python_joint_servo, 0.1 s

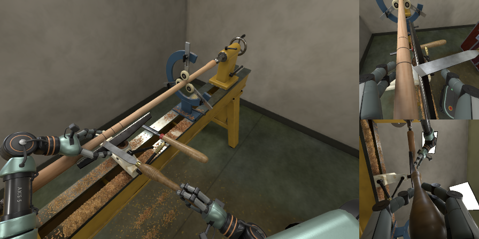R joints -48 1 120 -60 47 59, 321 -89 1116, 75 64 14, -9 -11 99, 13, tips 0 -16 144, 12 12 144, -12 14 146. L joints 22 15 94 -119 90 -149, 579 150 1133, 29 -73 -62, -94 -34 -3, 91, tips 0 55 146, 12 -54 146, -12 -53 147. Torso joints 896. Base. Head -17 46. Camera 129 -23 1659, 66 -21 -72, -29 -96 0
right.servo_j([-0.837, 0.011, 2.099, -1.048, 0.823, 1.021])
right.gripper.move(0.013)
right.move_thumb(0.000, -0.016, 0.144)
right.move_index(0.012, 0.012, 0.144)
right.move_middle(-0.012, 0.014, 0.146)
left.servo_j([0.377, 0.254, 1.644, -2.071, 1.564, -2.594])
left.gripper.move(0.091)
left.move_thumb(0.000, 0.055, 0.146)
left.move_index(0.012, -0.054, 0.146)
left.move_middle(-0.012, -0.053, 0.147)
torso.move(0.896)
base.move(0.000, 0.000, 0.000)
head.move(-0.299, 0.801)

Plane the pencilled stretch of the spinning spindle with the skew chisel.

right.servo_j([-0.825, 0.000, 2.092, -1.056, 0.831, 1.025])
right.gripper.move(0.000)
right.move_thumb(0.000, 0.001, 0.137)
right.move_index(0.012, -0.006, 0.135)
right.move_middle(-0.012, -0.008, 0.134)
left.servo_j([0.378, 0.253, 1.643, -2.072, 1.565, -2.594])
left.gripper.move(0.090)
left.move_index(0.012, -0.053, 0.146)
left.move_middle(-0.012, -0.053, 0.146)
